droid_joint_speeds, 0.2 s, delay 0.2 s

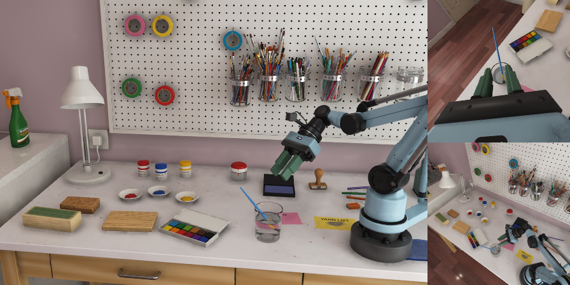R joints -1 -26 115 50 87 93, 225 169 991, 3 76 -65, 100 -4 0, 30. Camera -556 1013 1455, 75 -58 -31, -61 -79 0

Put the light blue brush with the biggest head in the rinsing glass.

[0.02, -0.01, 0.03, 0.03, 0.01, -0.02, 0.00]
